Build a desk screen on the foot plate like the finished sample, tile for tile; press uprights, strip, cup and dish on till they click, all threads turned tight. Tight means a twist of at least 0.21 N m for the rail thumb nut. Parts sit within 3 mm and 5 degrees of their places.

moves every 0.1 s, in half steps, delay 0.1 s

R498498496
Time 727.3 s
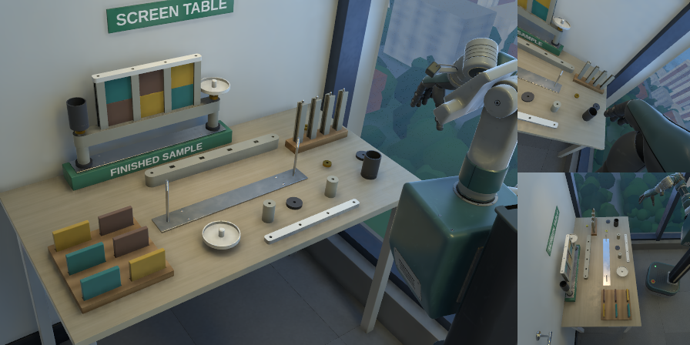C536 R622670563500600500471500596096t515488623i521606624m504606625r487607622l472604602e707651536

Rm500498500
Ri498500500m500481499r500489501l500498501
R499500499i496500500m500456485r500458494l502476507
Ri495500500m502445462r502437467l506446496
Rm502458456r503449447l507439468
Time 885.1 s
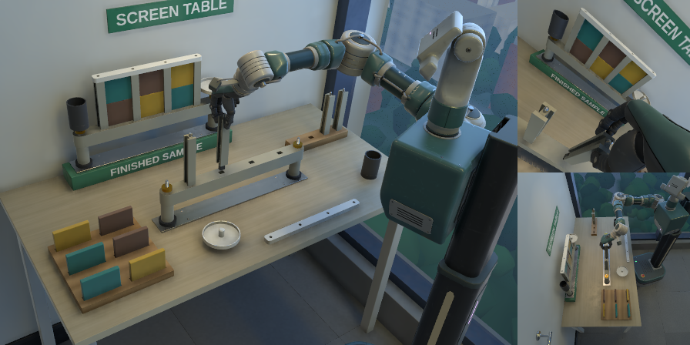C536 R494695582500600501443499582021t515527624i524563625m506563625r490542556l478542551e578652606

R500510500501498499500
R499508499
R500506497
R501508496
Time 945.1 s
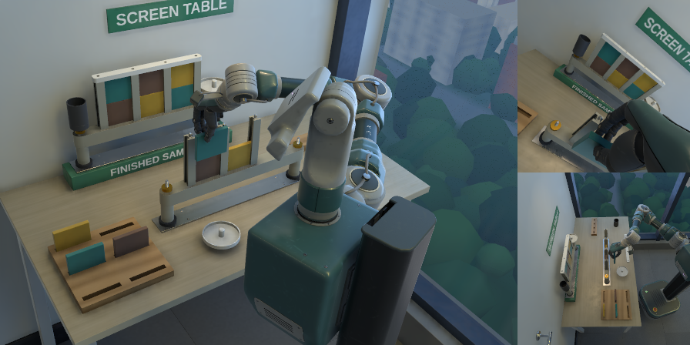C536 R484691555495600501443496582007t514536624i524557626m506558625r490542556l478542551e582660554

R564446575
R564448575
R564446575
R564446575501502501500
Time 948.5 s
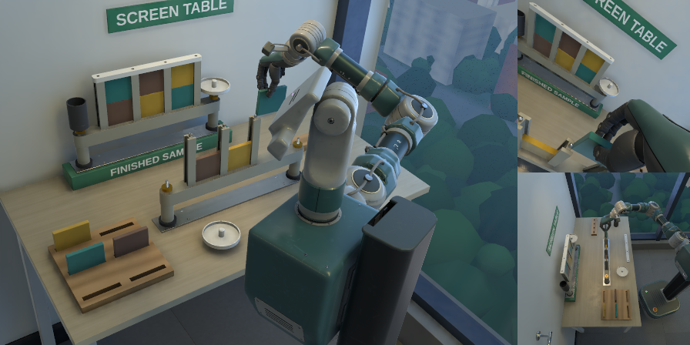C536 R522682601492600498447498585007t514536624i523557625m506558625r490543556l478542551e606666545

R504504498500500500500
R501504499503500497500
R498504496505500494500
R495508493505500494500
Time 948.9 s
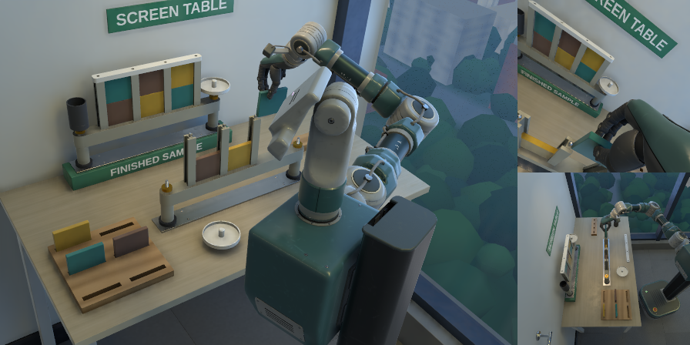C536 R523683601492600498447498585007t514536624i523557625m506558625r490543556l478542551e607667544

R494508492504500496500
R495508493504500496500
R497504494
hold
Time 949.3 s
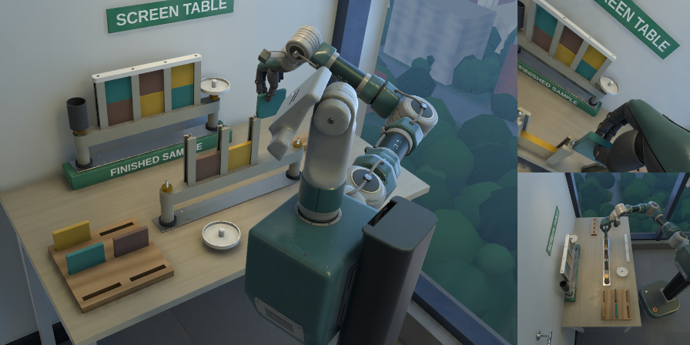C536 R522685601496600501447497585007t514536624i523557625m506558625r490543556l478542551e606667545

hold
R501520496
R501542496
R501558496
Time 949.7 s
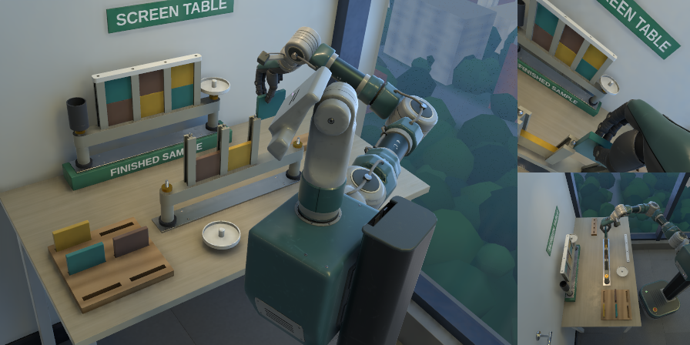C536 R522687601496600502447497584007t514536624i523557625m506558625r490543555l478542551e607667544

R500564497
R500568497
R498566496
R500564494
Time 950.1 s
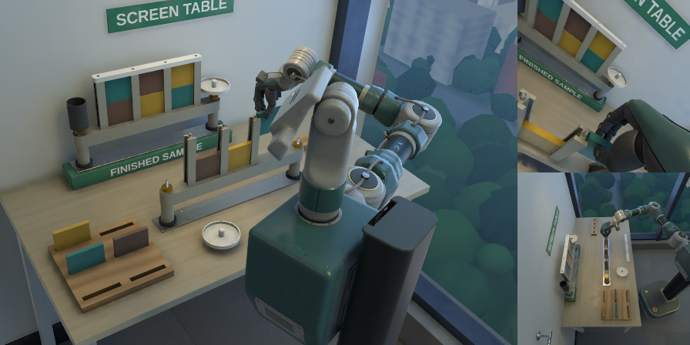C536 R522700601497600502447497585007t514536624i523557625m506558625r490543555l478542551e609669543

R500564494499500501500
R500564494
R498560496
R500546494
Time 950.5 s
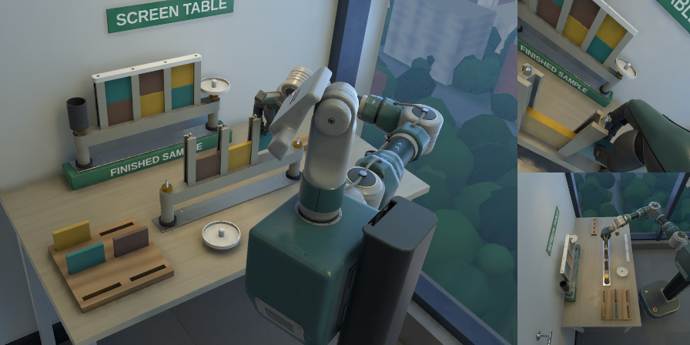C536 R522714601496600501447497585007t514536624i523557625m506558625r490543555l478542551e611670542

R500530494
R500514494
hold
hold
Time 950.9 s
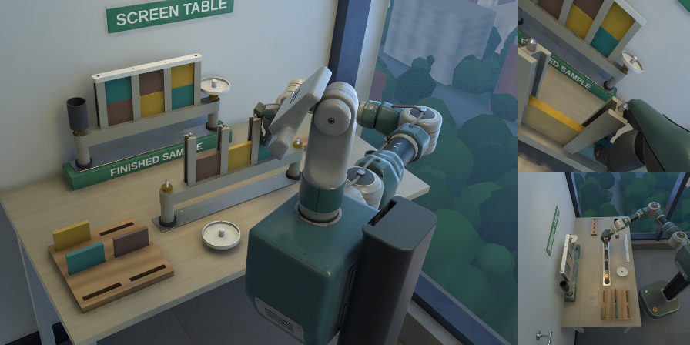C536 R522721601496600501447497585007t514536624i523557625m506558625r490543555l478542551e611671542

Rt503512497i499493498m500495498
R498498496t501504499i500498499m500498499
Rt500499500i500501500m500501500
R498496496t500499500i500501500m500501500
Rt500498500i500502500m500502500
R498492496t500498500i500502500m500502500
R500484497t500494500i500507500m500505500r500499502l500499501
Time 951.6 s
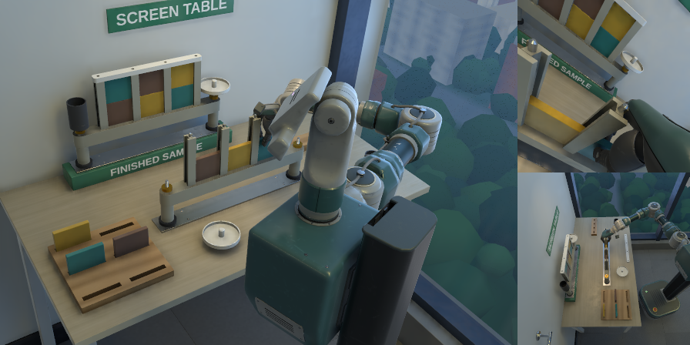C536 R522721600496600501447497585012t514533624i523560626m506561625r490543555l478542551e611671542

R500470497t501495500i500506500
R501442499r500499505l500499504
R501416499r500499504l500499503
R500396497t501498500i500501500m500502500r500499507l501499506
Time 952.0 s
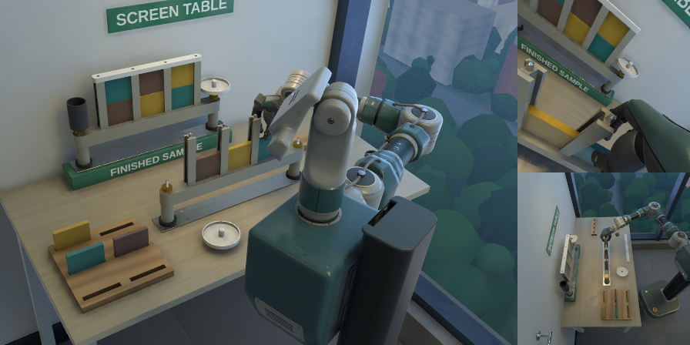C536 R522715600496600501447497585022t514529624i523566626m506565625r490542558l478541552e611670542

R498390496
R493388490r500499504l501499504
R482394481l500500502e470480515
R462414462501500499500r500500501e461474519
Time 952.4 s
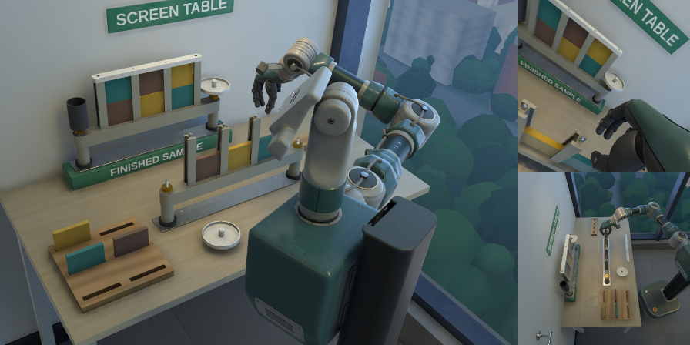C536 R521690600496600501447497585025t515527624i524566626m506567625r490540565l479539559e608668544

R441440443l500500501e460474520
R426474430
R420500424500498500500
R420518424
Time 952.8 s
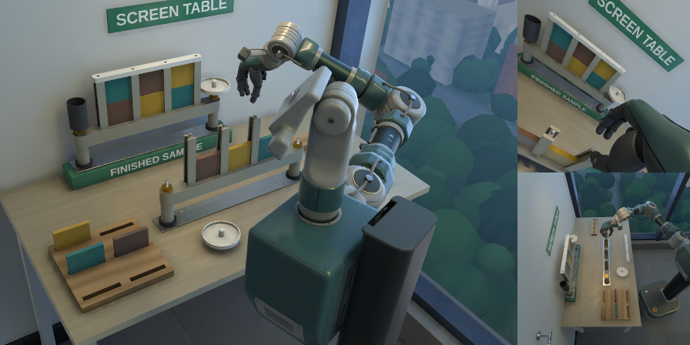C536 R508680588497600501447497584025t515527624i524566626m506567625r490540566l479539560e599663548

R420524424
R420528424
R420528424500498500500
R420526424e433482514
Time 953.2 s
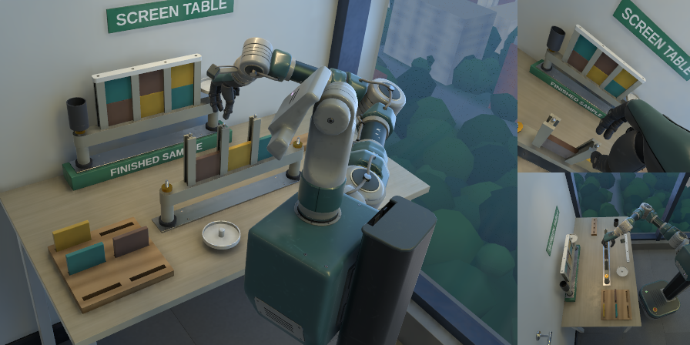C536 R491685573497600502446497584025t515527624i524566626m506567625r490540566l479539560e588661552

R422526423
R422524423
R420528424
R420528424500498500500
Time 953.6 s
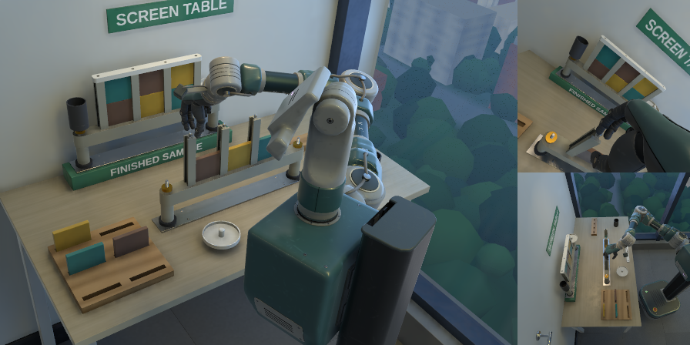C536 R476690559497600502446497584025t515527624i524566626m506567625r490540566l479539560e571657555

R422526425
R423526424
R420526424500498500500
R422526423
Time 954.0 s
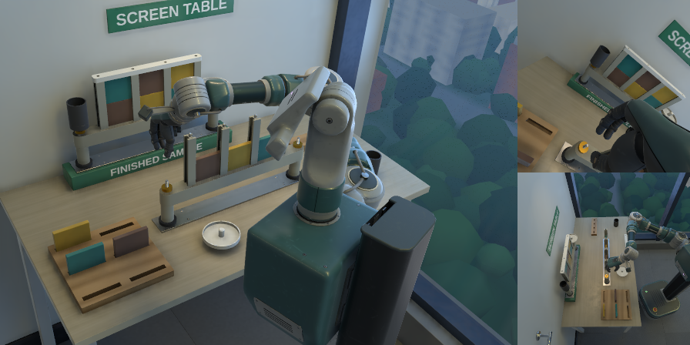C536 R459696544497600502445497583025t515527624i524566626m506567625r490540566l479539560e551657554

R422526425
R422526425
R420528424
R422526423
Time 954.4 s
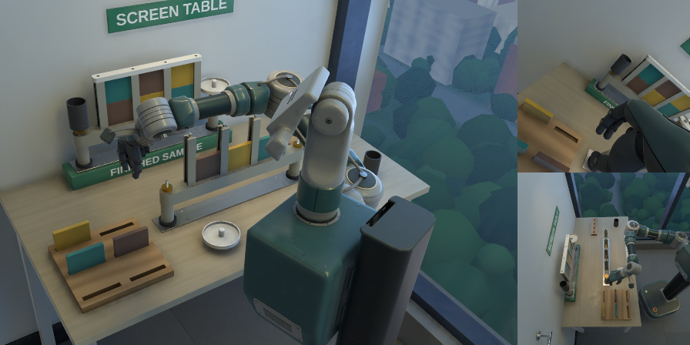C536 R440702527497600502444497583025t515527624i524566626m506567625r490540566l479539560e530657549

R423530424500498500500
R426538430
R431552434
R444570443
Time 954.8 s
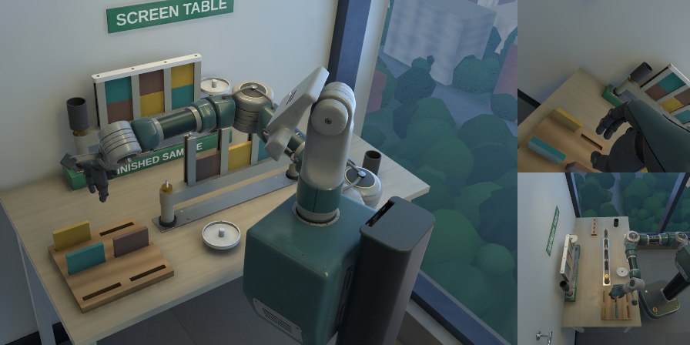C536 R424710512498600502444497583025t515527624i524566626m506567625r490540566l479539560e511660538

R456584454
R470596470501498501500
R484596482
R495580490
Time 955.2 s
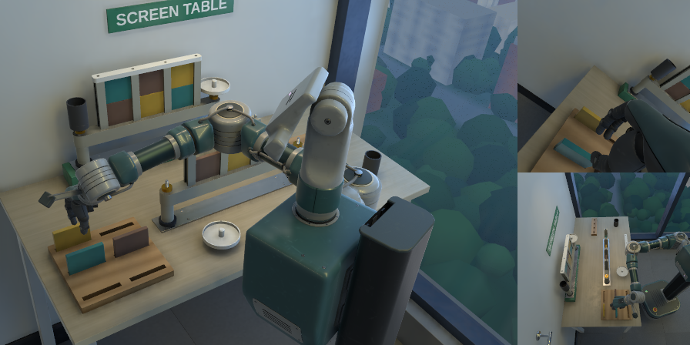C536 R415728504498600502443497582025t515527624i524566626m506567625r490540566l479539560e500669528

R500556494
R501528499500500500500
R501508499
hold
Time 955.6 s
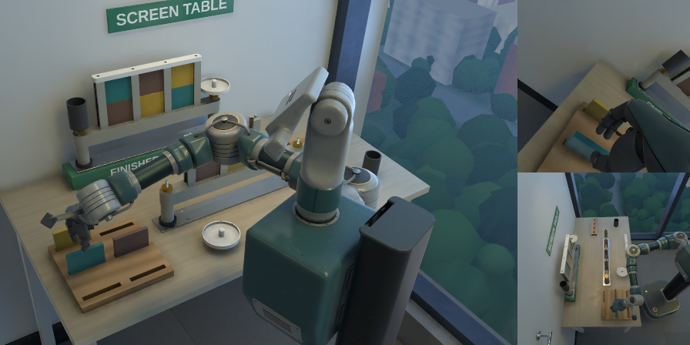C536 R414738504498600502443497582025t515527624i524566626m506567625r490540566l479539560e499676527

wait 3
R500500500
hold
hold
R501498499
hold
R501502499
R500516500
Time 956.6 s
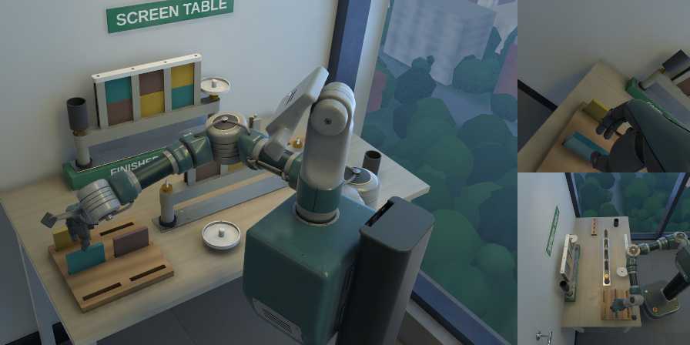C536 R414738504498600502443497582025t515527624i524566626m506567625r490540566l479539560e499676527

R499532504
R500542503
R501542499t500503500i500496500m500498500
R500532497503500500500t500505500i500494500m500495500
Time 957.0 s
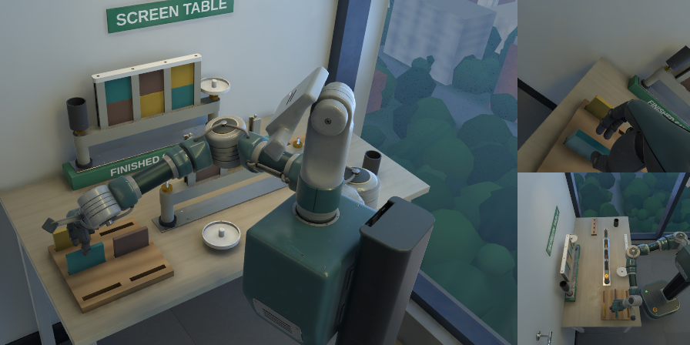C536 R414743505498600502443497582025t515527624i524566626m506567625r490540566l479539560e499678526

R500520497i500494500
R500510497t500504500i500494500m500495500
Rt500504500i500494500m500495500
R501502499t500504500i500494499m500495500
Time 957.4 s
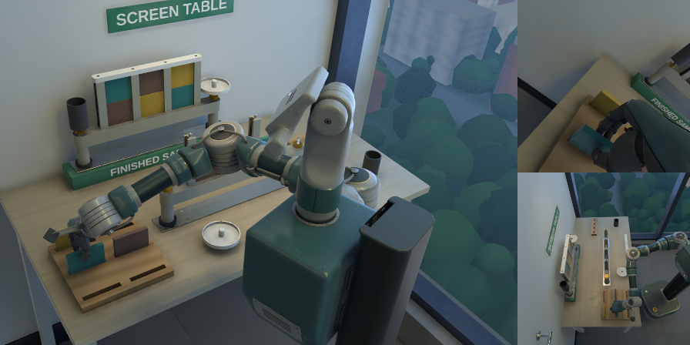C536 R414749505498600503443496582014t515532624i524560626m506562625r490540566l479539560e498681525

Rt500502500i500497499m500495500
R503502497t500499500i500499499m500495500
Rt500502500i500498500m500500499
Rt500509498i499495499m500498499r500500499l500500499
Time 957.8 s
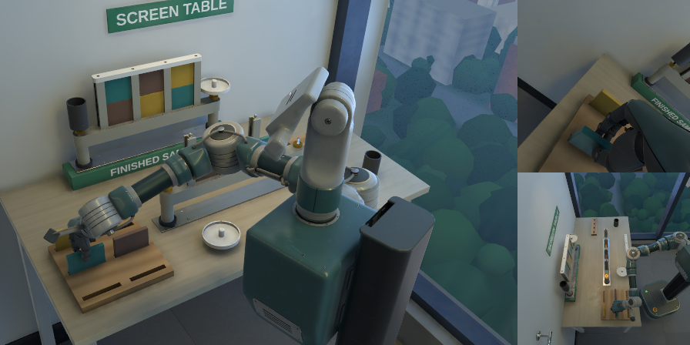C536 R414749505498600503443496582009t515533625i524557626m506557625r490540566l479539560e498681525

Rt501517495i498492498m500496498r500500497l501500497
R500498497t501519493i498490496m500493497
R500478497r500500497
R500452497t501518494i498489496m499491496r500500497l500500497
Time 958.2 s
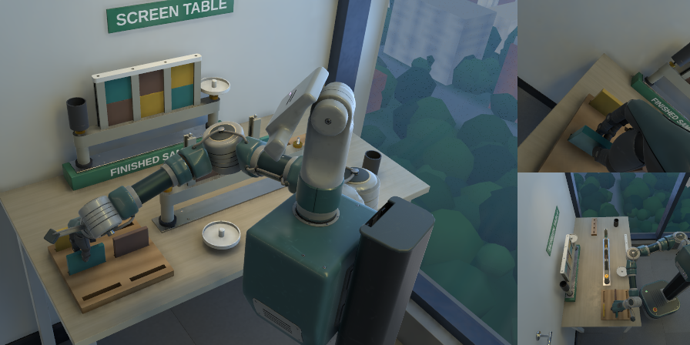C536 R414750505498600503443496582007t515535624i524557626m507557625r491540563l479539557e498681525

R501424499
R503406500499500501500t502518494r500500497
R504394504r500500497l501501498
R512390511
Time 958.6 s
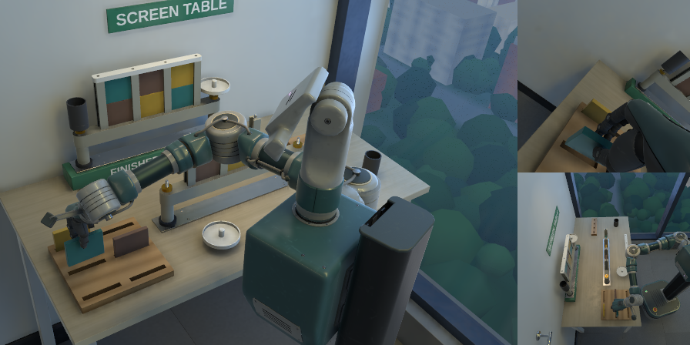C536 R414736505498600503443496582007t515534624i524556626m506557625r491540560l479539555e499674527

R522394520
R534400534r499501498l500501498
R546412545499500501500
R556422554
